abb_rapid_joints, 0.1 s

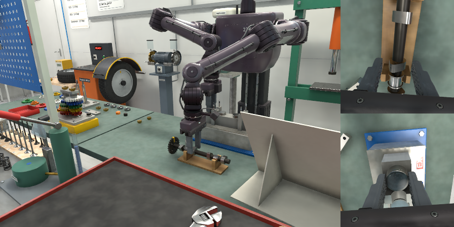R joints 108 18 -112 118 -67 7 99, 359 -33 1008, 0 1 -100, -100 0 0, 33. L joints 92 -4 -125 50 -63 23 59, 589 20 920, 0 0 -100, 100 0 0, 44. Torso joints 814. Base. Camera 1321 496 1360, -74 -59 -32, -61 79 -5
T_ROB_R: MoveAbsJ [108.1,18.1,-112.2,118.5,-67.3,7.2,98.8], vmax, fine, tool0;
T_ROB_R: g_MoveTo 32.5;
T_ROB_L: MoveAbsJ [91.8,-4.2,-125.3,49.8,-62.5,23.2,59.0], vmax, fine, tool0;
T_ROB_L: g_MoveTo 43.9;
Set_torso [814.2];
Set_base [0.0,0.0,0.0];

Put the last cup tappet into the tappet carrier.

T_ROB_R: MoveAbsJ [107.7,18.1,-112.5,118.4,-67.1,6.7,98.7], vmax, fine, tool0;
T_ROB_R: g_MoveTo 0.4;
T_ROB_L: MoveAbsJ [91.0,-4.7,-125.7,48.7,-62.1,23.2,58.8], vmax, fine, tool0;
Set_base [0.1,0.1,0.0];
